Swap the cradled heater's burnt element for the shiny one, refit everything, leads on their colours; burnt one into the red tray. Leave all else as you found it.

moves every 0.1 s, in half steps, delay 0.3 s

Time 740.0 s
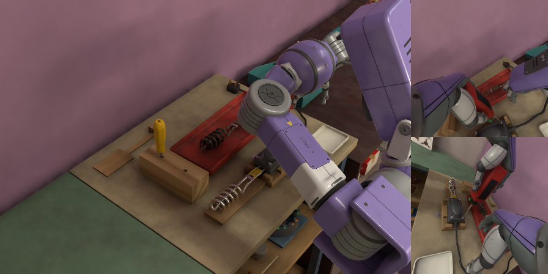C540 R580736574500600500402499482078t515500624i523594626m506594625r490540566e675698564 L560717554498600501583502444035t513477624i517428625m504427625r486437620e534672480

Li499535486
Lr501500500
hold
Li496533487r500502499
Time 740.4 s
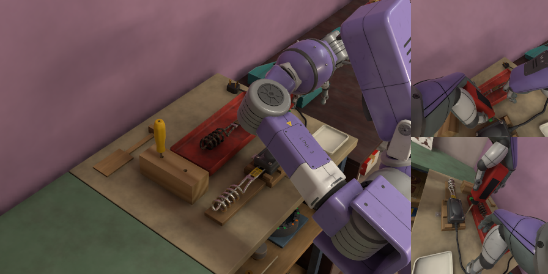C540 R580736574500600500402499482078t515500624i523594626m506594625r490540566e675698564 L560716554498600501582502443035t515477624i521428625m504427625r487436621e534671479

hold
L500494500t509444467i494531487r500499500
L500490500t512444468i486525491m499523491r500500501
L500488500
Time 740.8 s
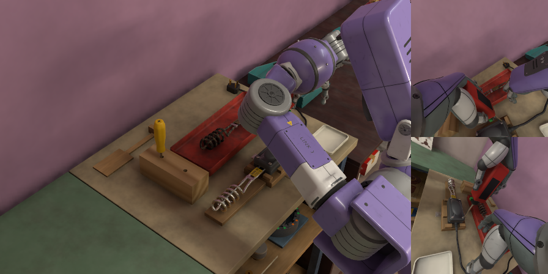C540 R580736574500600500402499482078t515500624i523594626m506594625r490540566e675698564 L560716554498600501582502443035t514478624i531430625m506426625r488437620e535671479

L499486498t516445467i488528489r500501500
L495476496500502500500i494534486r500495501
L487466492500508500500e491474480
L471474483500518500500t509445467i496536485m501521492r500492502e469476463
